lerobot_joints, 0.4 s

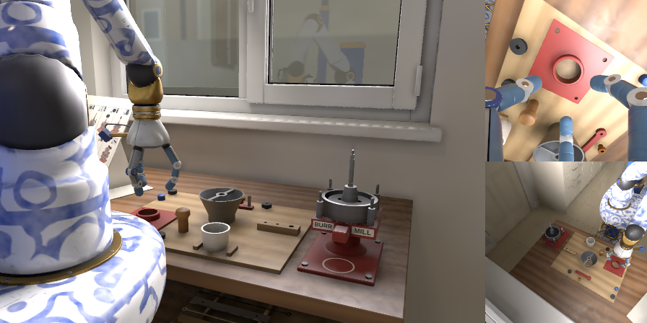R joints -48 34 -32 112 27 41 -3, 456 162 95, 0 0 -100, 100 4 0, 64, tips 0 -41 147, 35 20 147, -35 20 147. Torso joints 529. Camera -244 -387 352, 89 41 -23, 42 -91 0
{"j1.pos": -47.6, "j2.pos": 34.5, "j3.pos": -31.6, "j4.pos": 112.0, "j5.pos": 26.8, "j6.pos": 41.0, "j7.pos": -2.7, "grip.pos": 45, "thumb_x.pos": 0.0, "thumb_y.pos": -40.5, "thumb_z.pos": 146.7, "index_x.pos": 34.6, "index_y.pos": 20.2, "index_z.pos": 146.7, "middle_x.pos": -34.5, "middle_y.pos": 20.0, "middle_z.pos": 146.7, "t1.pos": 529.5}

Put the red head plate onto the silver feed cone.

{"j1.pos": -46.8, "j2.pos": 37.3, "j3.pos": -29.2, "j4.pos": 112.0, "j5.pos": 29.0, "j6.pos": 37.9, "j7.pos": -3.1, "grip.pos": 46, "thumb_x.pos": 0.0, "thumb_y.pos": -40.9, "thumb_z.pos": 146.5, "index_x.pos": 34.9, "index_y.pos": 20.4, "index_z.pos": 146.7, "middle_x.pos": -34.8, "middle_y.pos": 20.3, "middle_z.pos": 146.7, "t1.pos": 529.5}
